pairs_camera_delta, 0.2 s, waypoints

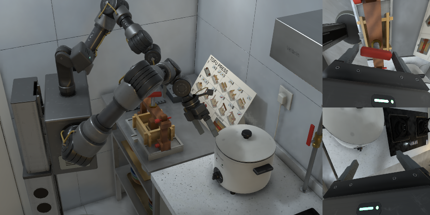R 181 96 1672, 49 85 20, 35 2 -94, 110. L -38 -57 1967, -1 83 56, 100 -4 7, 94. Base. Camera 1316, 0 -83 -56

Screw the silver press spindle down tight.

R: position x=+0 y=+0 z=+0 | L: position x=+0 y=+0 z=+0 rotation rx=+0.0 ry=-12.4 rz=-8.5 | base forward=+0 left=+0 turn_left=+0.0
